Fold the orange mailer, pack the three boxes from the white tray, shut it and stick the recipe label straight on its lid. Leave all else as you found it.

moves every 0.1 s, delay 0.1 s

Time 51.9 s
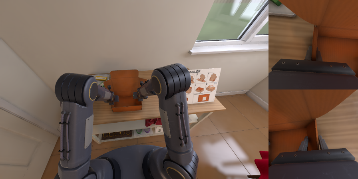C547 R509661372491588546600506508036e526547299 L453667367496589545600500509009e457551295 E492547

R499507500500500497500
R500507500501500496500
hold
R500503500500500499500
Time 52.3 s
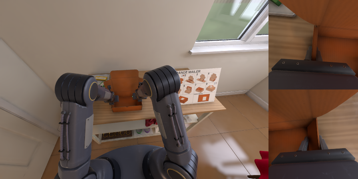C547 R509664373496588547600500508036e520549299 L454667367496589545600500509009e457551295 E492547

R500501500
hold
R500499500500500500490
R504499501500500500490
R510499502500500500490
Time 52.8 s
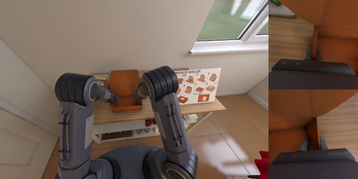C547 R509664373496588547600500508036e519549299 L454667367496589545600500509009e457551295 E492547

R511500502
R507500501500500500466 L499502499
hold
R500499499
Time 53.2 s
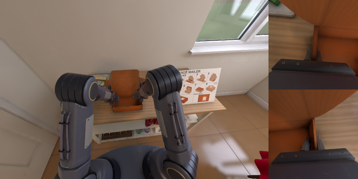C547 R512664374496588547600501508016e522549301 L454667367496589545600500509009e457551295 E492547

hold
hold
hold
R497506499501500500507
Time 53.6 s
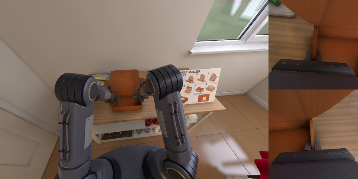C547 R512665373496588547600500508009e522549301 L454667367496589545600500509009e457551295 E492547

R497512499
R498517499
R498519499500500500507
R498517498
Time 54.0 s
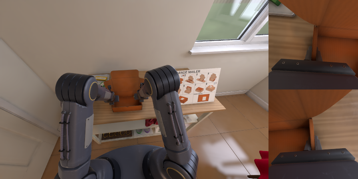C547 R512666374496588547600500509010e521550302 L454667367496589545600500509009e457552295 E492547

hold
hold
hold
R500500500500500500500 L500500500500500500500
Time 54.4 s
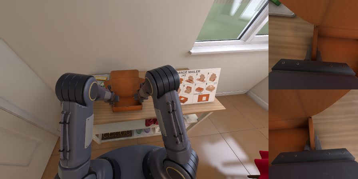C547 R512667374496589545600500508010e522551304 L454667368496589545600500509009e457552295 E492547

hold
hold
hold
R500499499500500500500 L500499499
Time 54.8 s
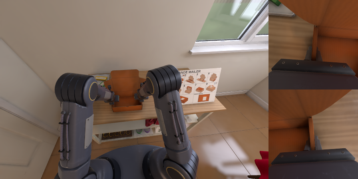C547 R512667373496590544600500508009e523550303 L454667367496589545600500509009e457551294 E492547

hold
hold
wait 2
R500499499501500500515 L500499499500500500515
hold
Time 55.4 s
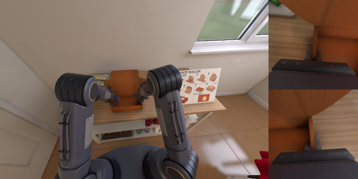C547 R513667373496590544600500509009e523550303 L454667367496589545600500509009e457551294 E492547

hold
hold
hold
hold
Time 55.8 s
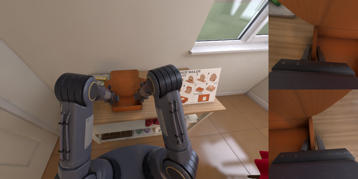C547 R512667373496590544600500509024e523550303 L454667367496589545600500509024e457551294 E492547

R500495498502501500500 L500490498
R499484495503501500500 L499471495501500501500
R498472492503500500500 L498457491501499501540
R499464491 L498453489500498500540
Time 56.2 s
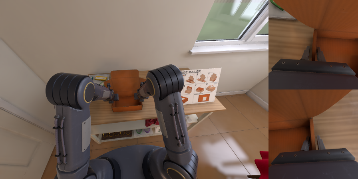C547 R512662372496588546600500508024e523548299 L454659366496589546600500509024e456548290 E492547

R502459491 L491461480495493498540
R506459488 L480475464487486496540
R511461483 L473490452482481494540
R516463478500499500500 L471499448480480493500
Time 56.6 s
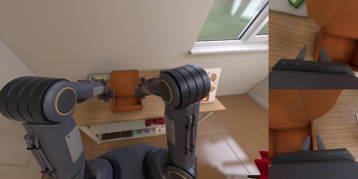C547 R514645368496588547600500508024e528540287 L448645354494594534597498523054e452539276 E492547

R516472480 L472502445479480493500
R509487489 L474502443479480493500
L481501456484484495500
L491500478
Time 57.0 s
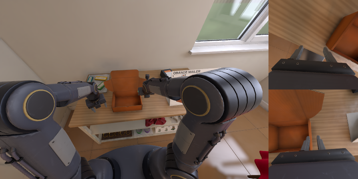C547 R518636361495588547600500509024e538535275 L437645332498600504586499551072e444537270 E492547

L498500493
L500500499499500500500
L500500499
hold
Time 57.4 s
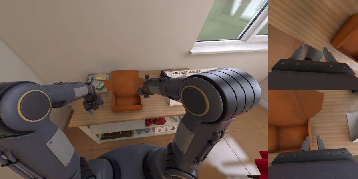C547 R518636361495588547600500509024e538535275 L435645329499600500584501554072e443537269 E492547

hold
hold
L499500499
hold
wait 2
